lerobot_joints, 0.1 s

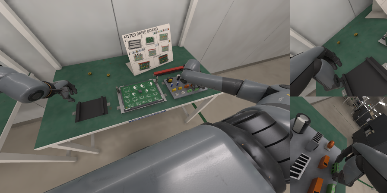R joints 4 78 -28 108 47 -104 129, 393 -541 21, -17 1 -98, -26 -96 4, 12, tips 16 27 123, 25 66 125, 6 45 64, -13 42 57. L joints 67 91 -71 117 -113 51 -129, 527 229 150, 0 0 -100, -100 6 0, 35, tips 17 -21 124, 26 -72 125, 6 -72 125, -13 -40 66. Torso joints 648. Base. Head -21 56. Camera 116 -26 579, 52 -20 -83, -36 -93 0
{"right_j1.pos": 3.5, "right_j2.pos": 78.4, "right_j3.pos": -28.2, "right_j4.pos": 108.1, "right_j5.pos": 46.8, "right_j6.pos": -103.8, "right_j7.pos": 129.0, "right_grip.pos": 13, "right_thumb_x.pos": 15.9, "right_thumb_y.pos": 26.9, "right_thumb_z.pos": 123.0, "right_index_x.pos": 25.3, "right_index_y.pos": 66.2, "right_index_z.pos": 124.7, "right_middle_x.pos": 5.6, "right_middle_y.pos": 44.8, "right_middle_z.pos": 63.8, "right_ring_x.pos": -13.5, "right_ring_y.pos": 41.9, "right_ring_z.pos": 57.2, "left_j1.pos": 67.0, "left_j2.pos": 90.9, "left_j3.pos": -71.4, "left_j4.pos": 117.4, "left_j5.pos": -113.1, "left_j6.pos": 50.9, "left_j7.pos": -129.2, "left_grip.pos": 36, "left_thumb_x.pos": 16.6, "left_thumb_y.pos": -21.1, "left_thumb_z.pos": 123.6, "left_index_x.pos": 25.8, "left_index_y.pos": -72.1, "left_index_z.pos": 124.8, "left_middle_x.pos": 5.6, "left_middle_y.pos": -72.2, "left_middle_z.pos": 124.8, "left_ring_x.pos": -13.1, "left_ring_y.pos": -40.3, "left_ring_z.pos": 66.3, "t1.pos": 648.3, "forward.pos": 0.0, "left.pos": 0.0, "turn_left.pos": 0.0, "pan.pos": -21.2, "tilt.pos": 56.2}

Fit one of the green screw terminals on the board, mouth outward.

{"right_j1.pos": 3.5, "right_j2.pos": 78.7, "right_j3.pos": -27.8, "right_j4.pos": 108.5, "right_j5.pos": 47.2, "right_j6.pos": -104.1, "right_j7.pos": 129.0, "right_grip.pos": 0, "right_thumb_x.pos": 20.6, "right_thumb_y.pos": 48.1, "right_thumb_z.pos": 116.5, "right_index_x.pos": 23.2, "right_index_y.pos": 45.5, "right_index_z.pos": 117.1, "right_middle_x.pos": 5.6, "right_middle_y.pos": 44.9, "right_middle_z.pos": 63.8, "right_ring_x.pos": -13.3, "right_ring_y.pos": 41.9, "right_ring_z.pos": 57.1, "left_j1.pos": 67.0, "left_j2.pos": 90.9, "left_j3.pos": -71.4, "left_j4.pos": 117.4, "left_j5.pos": -113.1, "left_j6.pos": 50.9, "left_j7.pos": -129.2, "left_grip.pos": 36, "left_thumb_x.pos": 16.7, "left_thumb_y.pos": -21.7, "left_thumb_z.pos": 123.6, "left_index_x.pos": 26.2, "left_index_y.pos": -71.6, "left_index_z.pos": 124.8, "left_middle_x.pos": 5.6, "left_middle_y.pos": -71.4, "left_middle_z.pos": 124.7, "left_ring_x.pos": -13.2, "left_ring_y.pos": -40.3, "left_ring_z.pos": 66.4, "t1.pos": 648.4, "forward.pos": 0.0, "left.pos": 0.0, "turn_left.pos": 0.0, "pan.pos": -21.2, "tilt.pos": 56.2}
